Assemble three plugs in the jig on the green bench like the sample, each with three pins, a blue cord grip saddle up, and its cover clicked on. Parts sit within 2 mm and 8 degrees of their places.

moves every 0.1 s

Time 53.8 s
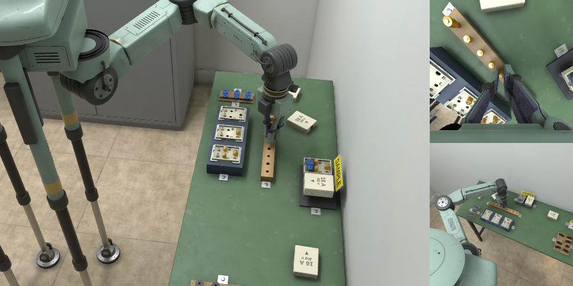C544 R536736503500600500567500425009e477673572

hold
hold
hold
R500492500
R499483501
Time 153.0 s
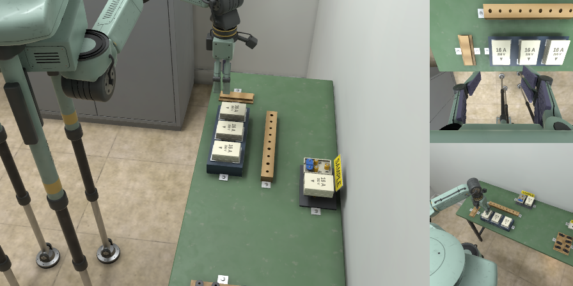C544 R504708528500600500485500401080e441667591

done
